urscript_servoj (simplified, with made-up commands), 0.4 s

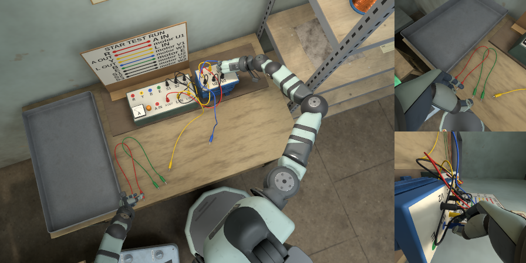R joints 86 80 72 74 9 -35 -151, 559 -489 1002, 68 -11 -73, 36 91 21, 0, tips 8 32 104, 15 48 106, 5 38 53, -8 36 47. L joints 137 41 25 128 25 1 44, 428 152 1012, -7 -75 -65, -57 -51 65, 17, tips 13 -19 104, 13 -60 105, 5 -37 62, -8 -34 56. Torso joints 814. Base. Camera 220 25 2268, 16 -17 -97, -74 -68 0
right: servoj([1.5071, 1.4005, 1.2558, 1.2887, 0.1498, -0.6069, -2.6280])
right: rq_move(255)
right: set_thumb([0.008, 0.032, 0.104])
right: set_index([0.015, 0.048, 0.106])
right: set_middle([0.005, 0.038, 0.053])
right: set_ring([-0.008, 0.036, 0.047])
left: servoj([2.3832, 0.7149, 0.4336, 2.2318, 0.4389, 0.0168, 0.7734])
left: rq_move(201)
left: set_thumb([0.013, -0.019, 0.104])
left: set_index([0.013, -0.060, 0.105])
left: set_middle([0.005, -0.037, 0.062])
left: set_ring([-0.008, -0.034, 0.056])
set_torso([0.814])
set_base([0.000, 0.000, 0.0000])

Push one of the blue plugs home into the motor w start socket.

right: servoj([1.4949, 1.3989, 1.2551, 1.2816, 0.1269, -0.6118, -2.6253])
right: set_thumb([0.014, 0.053, 0.095])
right: set_index([0.017, 0.025, 0.095])
right: set_middle([0.005, 0.037, 0.053])
left: servoj([2.3817, 0.7123, 0.4353, 2.2300, 0.4390, 0.0160, 0.7753])
left: rq_move(200)
left: set_index([0.013, -0.061, 0.105])
left: set_ring([-0.008, -0.034, 0.055])
